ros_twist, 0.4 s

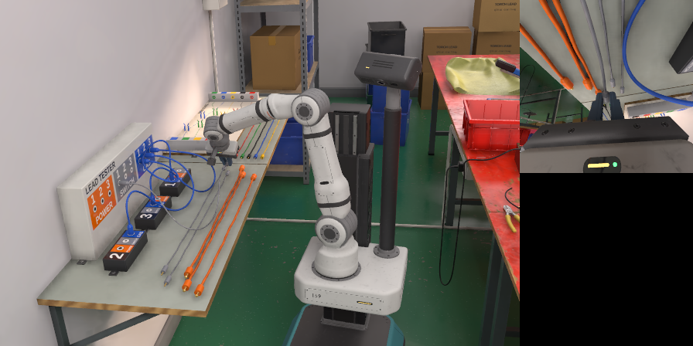R -146 -451 79, -59 -9 -81, 6 -100 6, 11. Base. Camera 1663 315 897, -86 -31 -41, -31 95 -5

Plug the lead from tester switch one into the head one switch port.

twist: {linear: {x: 0.022, y: -0.105, z: 0.149}, angular: {x: -0.59, y: -0.78, z: -0.71}}
gripper: {position: 0.000}
cmd_vel: {linear: {x: 0.000, y: 0.000}, angular: {z: 0.000}}
